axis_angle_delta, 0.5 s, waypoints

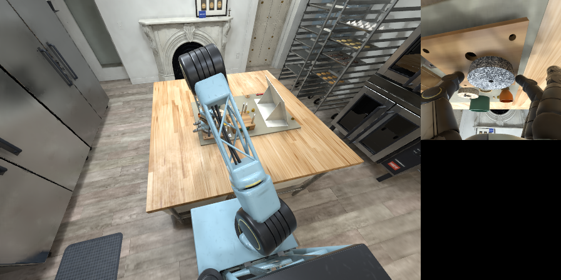R 805 21 970, 48 -11 -87, 22 98 0, 113, tips 0 -71 177, 30 117 163, 0 65 178, -30 115 165. Base. Camera 15 186 1793, 62 -14 -77, -22 -98 0

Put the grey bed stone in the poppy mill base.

position: 0.1 -0.1 0.1; rotation: 0.19 0.98 0.01 3.2; gripper: 11.1; thumb: 0.0 0.2 -0.1; index: 0.0 0.6 -0.5; middle: 0.0 0.0 0.0; ring: 0.0 0.7 -0.5
base: 0.0 0.0 0.0
